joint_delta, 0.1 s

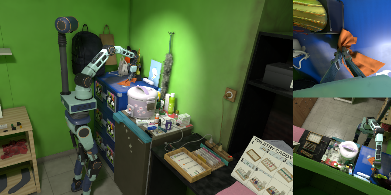R joints -22 48 -7 63 21 66 10, 628 274 192, 1 26 -97, 0 -97 -26, 4. Torso joints 442. Base. Camera -536 -1661 920, 55 75 -38, 82 -56 8

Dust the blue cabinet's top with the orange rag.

R503524542482549471498499 B500500500
